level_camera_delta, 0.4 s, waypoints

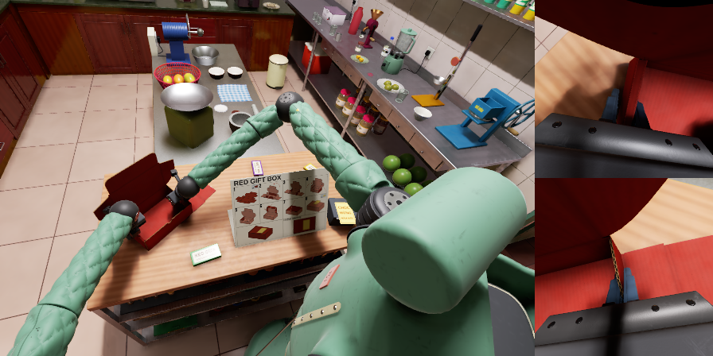R -299 985 699, -45 83 33, 59 0 80, 3. L -420 983 501, -19 97 13, 60 1 80, 19. Base. Camera 1006, 10 75 66, 99 -13 0

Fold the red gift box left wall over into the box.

R500511502501500502503 L493499502513502515505 B500500500
